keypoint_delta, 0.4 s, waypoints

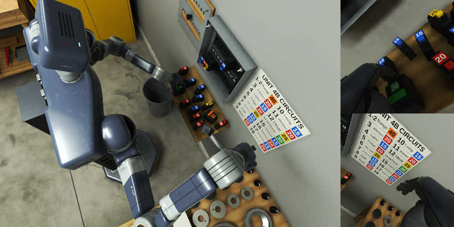R 229 651 118, 0 100 0, 90 0 45, 96, tips 15 -12 123, 24 105 124, 6 106 125, -10 40 66, -21 39 60. L 73 1067 629, -1 100 0, -91 -1 -42, 84, tips 15 3 125, 24 -96 125, 6 -97 125, -10 -40 66, -21 -40 59. Base. Camera 1989, 3 92 39, 100 -3 0

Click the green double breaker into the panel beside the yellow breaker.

R500500500t500500500i499500500m500500500r500500500l500500500 L508500503521500511477499490t500500499i500499499m500498499r500500500l500500500 B500500500
